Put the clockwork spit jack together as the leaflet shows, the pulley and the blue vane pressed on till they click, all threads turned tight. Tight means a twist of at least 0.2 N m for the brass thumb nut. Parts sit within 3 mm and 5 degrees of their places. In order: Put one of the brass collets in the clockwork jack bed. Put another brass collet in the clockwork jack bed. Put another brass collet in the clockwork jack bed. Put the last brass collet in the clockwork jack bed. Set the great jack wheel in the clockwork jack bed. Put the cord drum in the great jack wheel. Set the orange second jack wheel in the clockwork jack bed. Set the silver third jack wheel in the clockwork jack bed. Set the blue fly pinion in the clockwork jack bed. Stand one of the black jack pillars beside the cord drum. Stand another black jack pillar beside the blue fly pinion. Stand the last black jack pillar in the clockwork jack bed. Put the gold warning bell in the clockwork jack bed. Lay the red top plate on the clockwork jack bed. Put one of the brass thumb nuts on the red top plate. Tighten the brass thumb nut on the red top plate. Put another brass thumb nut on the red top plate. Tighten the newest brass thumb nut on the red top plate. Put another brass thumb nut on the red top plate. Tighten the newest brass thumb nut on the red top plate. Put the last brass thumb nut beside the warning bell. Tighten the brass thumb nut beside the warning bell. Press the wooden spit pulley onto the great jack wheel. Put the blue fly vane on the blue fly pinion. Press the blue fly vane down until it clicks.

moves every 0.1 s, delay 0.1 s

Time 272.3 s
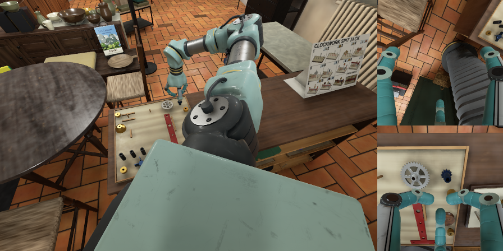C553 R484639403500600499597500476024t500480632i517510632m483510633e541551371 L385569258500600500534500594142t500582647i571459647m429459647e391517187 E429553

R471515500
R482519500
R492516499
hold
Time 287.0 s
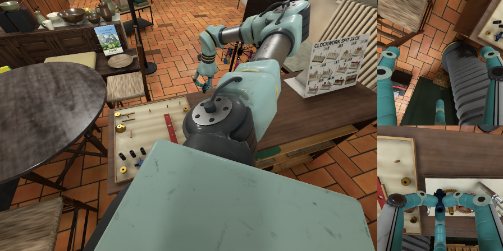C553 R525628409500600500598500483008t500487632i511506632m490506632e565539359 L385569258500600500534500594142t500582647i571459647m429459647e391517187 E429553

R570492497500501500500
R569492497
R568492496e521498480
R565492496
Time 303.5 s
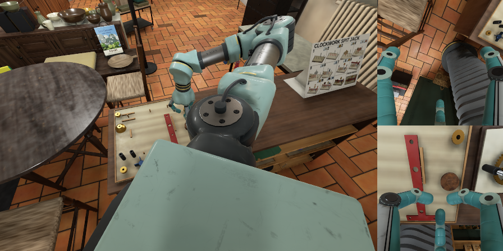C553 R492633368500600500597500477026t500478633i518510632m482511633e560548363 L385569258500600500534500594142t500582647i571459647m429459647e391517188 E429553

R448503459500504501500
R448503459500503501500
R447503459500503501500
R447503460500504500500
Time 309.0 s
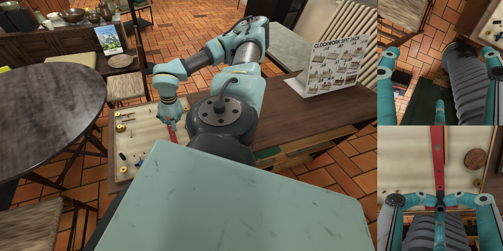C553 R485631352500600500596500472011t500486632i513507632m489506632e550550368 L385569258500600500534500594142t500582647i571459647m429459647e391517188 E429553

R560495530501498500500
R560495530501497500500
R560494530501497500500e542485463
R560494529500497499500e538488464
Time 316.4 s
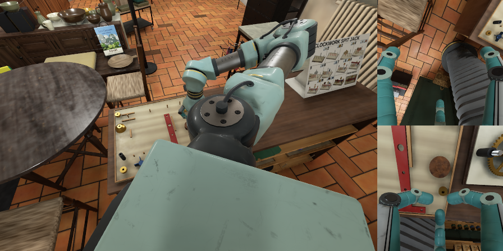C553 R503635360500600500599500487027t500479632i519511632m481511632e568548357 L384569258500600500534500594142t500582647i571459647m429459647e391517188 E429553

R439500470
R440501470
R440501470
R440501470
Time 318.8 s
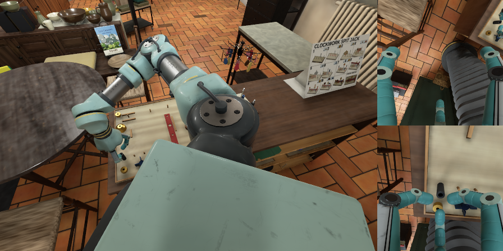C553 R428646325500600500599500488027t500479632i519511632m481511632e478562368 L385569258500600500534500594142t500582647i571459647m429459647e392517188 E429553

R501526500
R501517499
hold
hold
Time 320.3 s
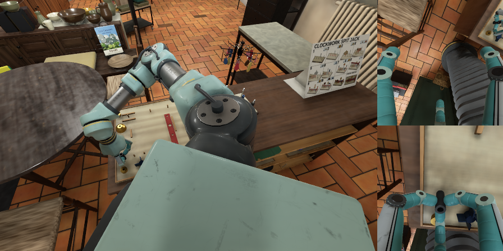C553 R428655325500600500599500488014t500486633i513508633m487508633e477568367 L385569258500600500534500594142t500582647i571459647m429459647e392517188 E429553

Rt500504497i493496495m506496495
Rt500507496i491495494m508495494
R501490499
R501476499500501500500i493496495
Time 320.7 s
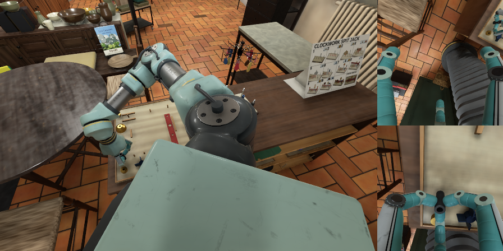C553 R428655325500600500599500488012t500486632i512507632m488507632e478568367 L385569258500600500534500594142t500582647i571459647m429459647e392517188 E429553

R502463500t500505497
R504455501
R511457505e511474508
R520463511500501500500
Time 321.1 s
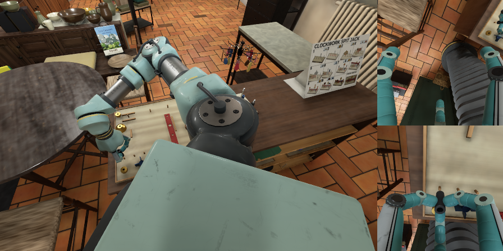C553 R428645326500600500599500487011t500486632i512507632m488507632e479563369 L385569258500600500534500594142t500582647i571459647m429459647e392517188 E429553

R531474519
R540483525
R548490530500501500500
R553494533
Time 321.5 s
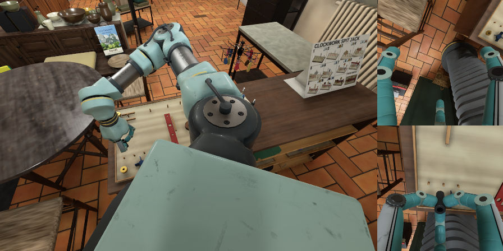C553 R437634331500600500599500486011t500486632i512507632m488507632e491555373 L385569258500600500534500594142t500582647i571459647m429459647e392517188 E429553

R556495534500501499500
R557495535500501499500
R557494535500502499500
R557494535
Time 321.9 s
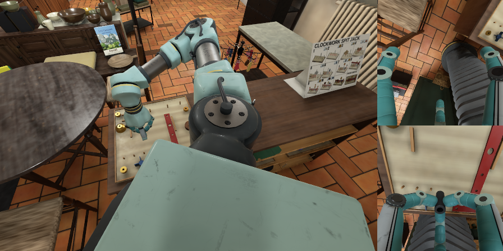C553 R456633343500600500599500485011t500486632i512507632m488507632e515554376 L385569258500600500534500594142t500582647i571459647m429459647e392517187 E429553

R558494535
R558494536500501500500
R558495536
R557495536501502500500e561498473
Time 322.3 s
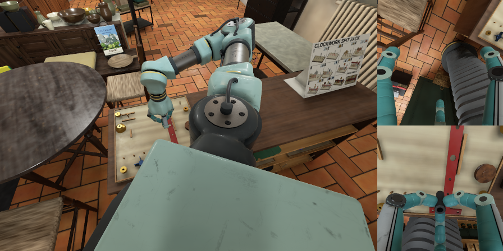C553 R476631356500600499599500484011t500486632i512507632m488507632e542552371 L385569258500600500534500594142t500582647i571459647m429459647e392517187 E429553

R557495535e558499471
R557494535
R558495535500501499500
R558494536i494495495
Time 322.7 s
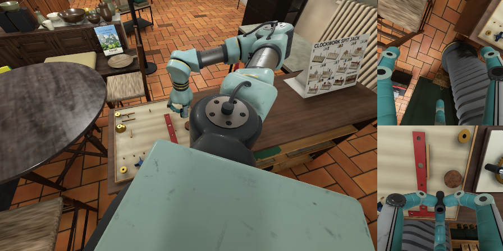C553 R495630369499600500598501482011t500486632i512507632m488507632e563552361 L385569258500600500534500594142t500582647i571459647m429459647e391517187 E429553

R557494536500502500500e532493474
R557494536e527495476
R557494536e522496479
R558494536501501500500e519494481
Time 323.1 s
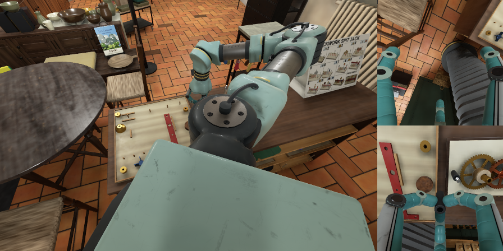C553 R515629381500600499598500480011t500486632i512507632m488507631e576549351 L384569258500600500534500594142t500582647i571459647m429459647e391517188 E429553

R558494535e513493486
R557494535501502499500e510495489
R557494535t500506496i493495495m506495496
R557494536
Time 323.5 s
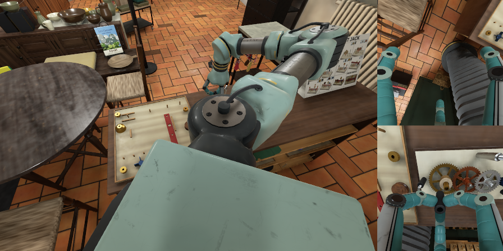C553 R535627394500600499598500479011t500486632i512507632m488507631e581547345 L384569258500600500534500594142t500582647i571459647m429459647e391517188 E429553

R558495536500501500500
R558495536e494503507
R557494535501501500500
R555494534501501500500
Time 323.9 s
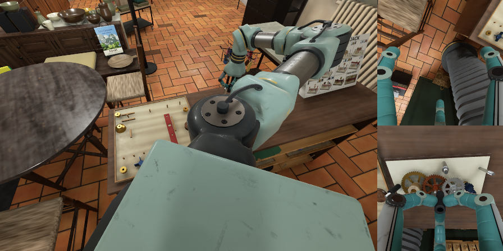C553 R555626407500600499597500477011t500486632i512507632m488506632e581546345 L384569258500600500534500594142t500582647i571459647m429459647e391517188 E429553

R551495531501501499500
R543498526501501499500
R532505519
R521514512
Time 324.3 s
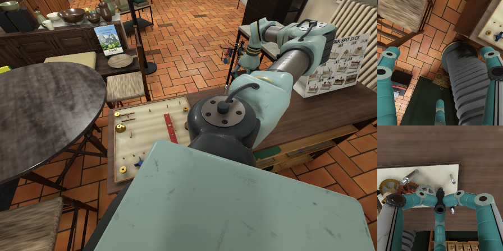C553 R573625418499600499597500476011t500486632i512507632m488506632e576548350 L384569258500600500534500594142t500582647i571459647m429459647e391517187 E429553

R512515507
R506510503
hold
hold
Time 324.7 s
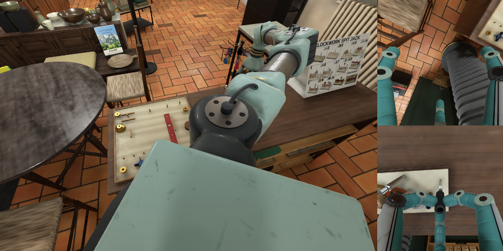C553 R578630422500600500597500476011t500486632i512507632m488506632e572552354 L384569258500600500534500594142t500582647i571459647m429459647e391517187 E429553

hold
R501504497500501500500
R501510497
R501514497
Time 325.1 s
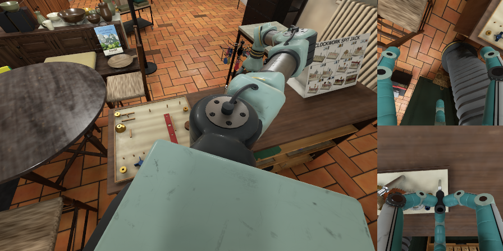C553 R579631422500600500597500475011t500486632i512507632m488506632e572552354 L384569258500600500534500594142t500582647i571459647m429459647e391517187 E429553

R500515498
R500519499
R500524499
R500529498
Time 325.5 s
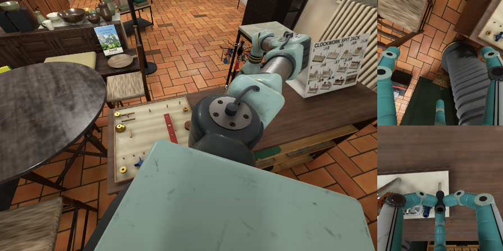C553 R579637421500600500597500475011t500486632i512507632m488506632e571556354 L384569258500600500534500594142t500582647i571459647m429459647e391517187 E429553

R501531498
R500527498
R500520499
R500511499
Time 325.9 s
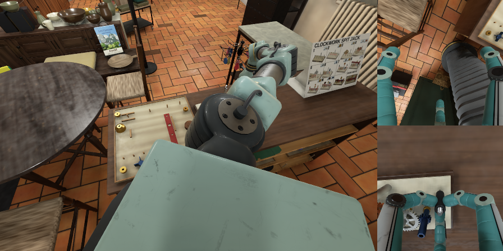C553 R579648421500600500597500475011t500486632i512507632m488506632e568563356 L384569258500600500534500594142t500582647i571459647m429459647e391517187 E429553

hold
hold
hold
hold
Rt500504497i495496497m505496497
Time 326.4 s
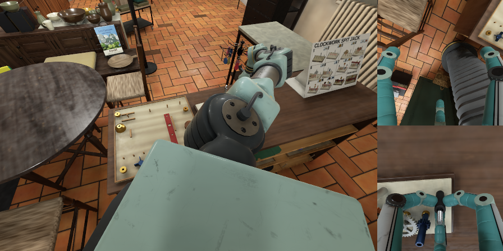C553 R579650422500600500597500475011t500486632i512507631m488506632e566566357 L384569258500600500534500594142t500582647i571459647m429459647e391517187 E429553

Rt500501499i498499499m502499499
Rt500499500i501500500m499500500
Rt500498500i502501500m498501500
Rt500497500i503502500m497502500
Rt500496500i504502500m496502500
Rt500488500i510506500m490506500
Rt500484504i515509505m485509505
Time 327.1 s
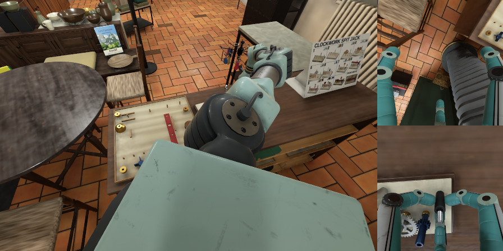C553 R579651422500600500597500475021t500482632i516509632m484509632e566566357 L384569258500600500534500594142t500582647i571459647m429459647e391517187 E429553

Rt500486504m487508504
Rt500492504
hold
hold
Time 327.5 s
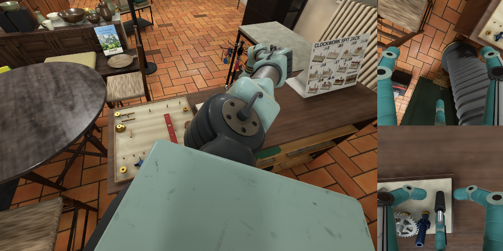C553 R579650422500600500597500475052t500466636i529517637m470517636e566566357 L384569258500600500534500594142t500582647i571459647m429459647e391517187 E429553

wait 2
R500495498
R500483498e506493496
R501467498
R501452498
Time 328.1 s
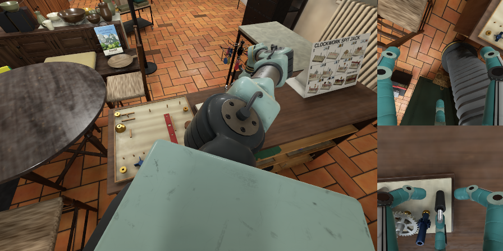C553 R579649422500600500597500475053t500465637i530517637m470517636e567565356 L384569258500600500534500594142t500582647i571459647m429459647e391517187 E429553

R499444497500501500500
R494446495500502500500
R487453494500503500500
R475467491500504500500
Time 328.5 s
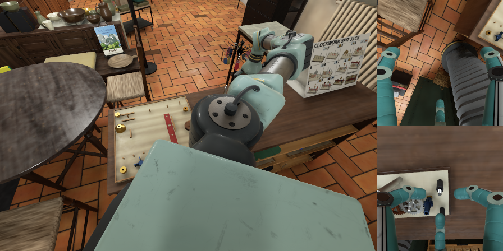C553 R578632421500600500597500474053t500465637i530517637m470517636e572554353 L384569258500600500534500594142t500582647i571459647m429459647e391517187 E429553

R465481487500504500500e509486492
R453493483500504500500e508494492
R445500479500505501500
R439503477500505501500
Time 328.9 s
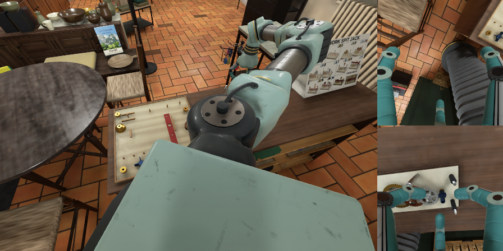C553 R567624418501600500595499469053t500465637i530517637m470517636e576547350 L384569258500600500534500594142t500582647i571459647m429459647e391517187 E429553

R437504476500505501500
R435505477500505501500e492503508
R434505476499506500500e488506511
R435505477499506500500
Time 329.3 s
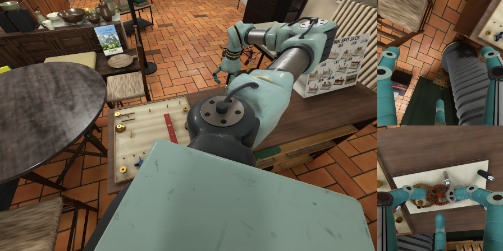C553 R545626411500600500593500464053t500465637i530517637m470517636e576546350 L384569258500600500534500594142t500582647i571459647m429459647e391517188 E429553

R435505476500506500500
R435504477500505501500
R435504476500505501500
R435505476500505501500e469508523
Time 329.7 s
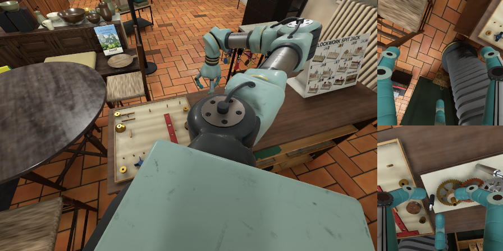C553 R523628403500600500590500457053t500465637i530517637m470517636e571548355 L384569258500600500534500594142t500582647i571459647m429459647e391517187 E429553

R435505476500506500500e464508525
R435505476500506500500e460508523
R435504476500506500500
R435504476500505501500
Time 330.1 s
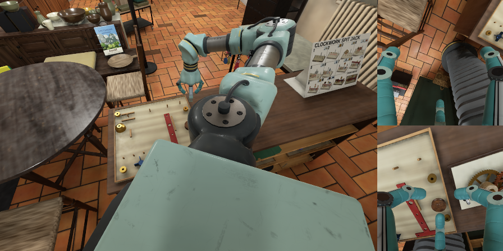C553 R500630395500600500587500451053t500465637i530517637m470517636e559550363 L385569258500600500534500594142t500582647i571459647m429459647e391517187 E429553

R435504477500505501500
R435505477500505501500
R435505477500506500500
R436505476500506500500e437503515
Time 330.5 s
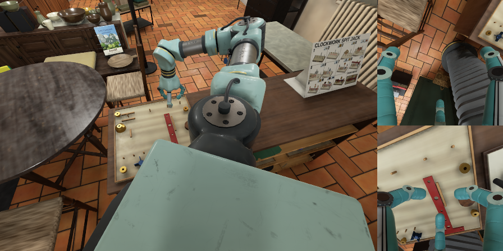C553 R477632388500600500584500446053t500465637i530517637m470517636e542552371 L385569258500600500534500594142t500582647i571459647m429459647e392516187 E429553

R436504476500505500500e436503511
R435504476500505501500e435502507
R436505476500505501500e433505503
R435504476500506501500e434504499
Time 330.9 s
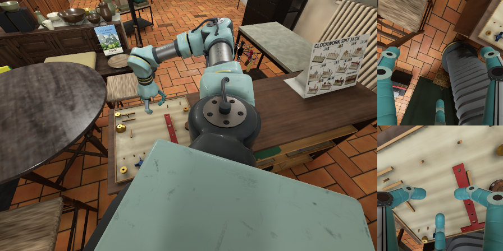C553 R454635380500600500580499441053t500465637i530517637m470517636e521554375 L385569258500600500534500594142t500582647i571459647m429459647e392517187 E429553

R436504477500505500500e432506494
R438504477500505500500
R441505478500505500500
R449511480501505501500
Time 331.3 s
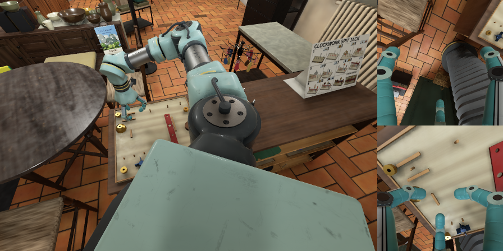C553 R432638373501600499576499435053t500465637i530517637m470517636e499556374 L385570258500600500534500594142t500582647i571459647m429459647e392517187 E429553

R458516484501504501500
R472523489501503501500
R483526493500503501500
R493520496
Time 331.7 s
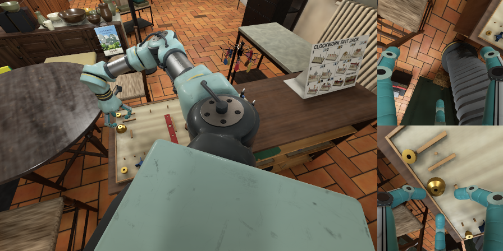C553 R416644368500600500573500432053t500465637i530517637m470517636e483561370 L385570258500600500534500594142t500582647i571459647m429459647e392518187 E429553

hold
R500501499
hold
hold
